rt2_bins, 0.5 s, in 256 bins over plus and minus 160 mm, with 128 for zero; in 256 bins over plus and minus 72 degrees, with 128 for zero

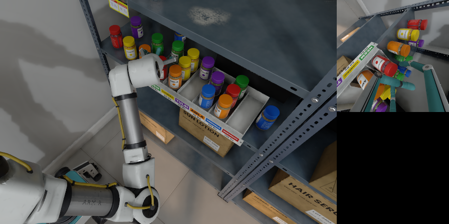R 650 -76 908, 62 44 -65, 66 15 74, 82, tips 0 54 154, 25 14 199, -52 30 200. Base. Camera 183 -520 1573, 40 33 -85, 63 -77 0

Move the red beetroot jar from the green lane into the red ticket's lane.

0 133 131 107 128 127 128 135 128 128 128 128 128 128 128 128 128 128 128 128
